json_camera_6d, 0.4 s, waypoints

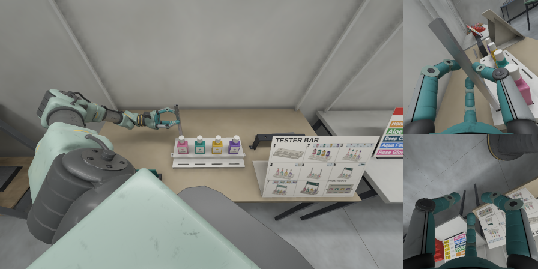R 553 278 154, 0 65 76, -46 -68 58, 44, tips 0 -30 147, 26 15 146, -26 16 147. L -123 -70 701, 100 -1 1, 1 77 -64, 26, tips 0 11 148, 21 -15 147, -22 -15 147. Base. Head 38 50. Camera 1517, 0 -64 -76
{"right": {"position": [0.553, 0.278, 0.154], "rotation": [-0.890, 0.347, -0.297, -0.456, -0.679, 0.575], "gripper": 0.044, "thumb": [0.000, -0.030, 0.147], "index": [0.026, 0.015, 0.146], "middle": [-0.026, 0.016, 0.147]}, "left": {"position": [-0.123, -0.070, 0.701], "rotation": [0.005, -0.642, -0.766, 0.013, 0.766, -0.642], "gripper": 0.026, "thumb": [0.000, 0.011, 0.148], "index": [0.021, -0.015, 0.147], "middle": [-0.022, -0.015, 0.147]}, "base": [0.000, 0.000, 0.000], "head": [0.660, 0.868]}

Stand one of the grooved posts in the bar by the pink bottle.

{"right": {"position": [0.553, 0.278, 0.154], "rotation": [-0.886, 0.355, -0.299, -0.464, -0.677, 0.571], "gripper": 0.044, "thumb": [0.000, -0.030, 0.147], "index": [0.026, 0.015, 0.146], "middle": [-0.026, 0.015, 0.147]}, "left": {"position": [-0.123, -0.067, 0.704], "rotation": [-0.001, -0.641, -0.767, 0.006, 0.767, -0.641], "gripper": 0.012, "thumb": [0.000, -0.006, 0.139], "index": [0.018, -0.005, 0.144], "middle": [-0.020, -0.004, 0.145]}, "base": [0.000, 0.000, -0.001], "head": [0.659, 0.868]}
